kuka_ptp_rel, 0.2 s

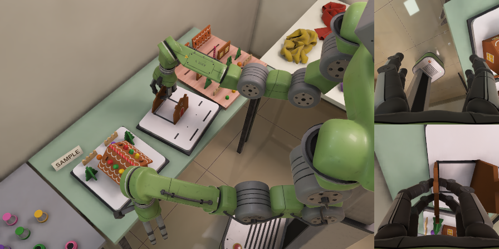R joints -3 19 50 37 141 118 -27, 652 -160 87, 18 2 -98, -97 16 -17, 1, tips 18 -9 145, 18 8 146, -18 9 146, -18 -9 146. L joints 20 -19 88 49 111 159 -132, 460 337 135, 0 0 -100, 74 -67 0, 126, tips 18 74 147, 18 -74 147, -18 -74 147, -18 74 147. Torso joints 725. Base. Camera 236 586 1100, 21 -52 -83, -92 -38 0

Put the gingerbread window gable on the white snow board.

R: PTP_REL {A1 0.01, A2 -0.27, A3 -0.24, A4 0.23, A5 0.24, A6 -0.44, A7 0.23}
R: GRIP(0.0)
L: PTP_REL {A1 0.02, A2 -0.07, A3 0.05, A4 0.03, A5 0.00, A6 0.01, A7 -0.02}
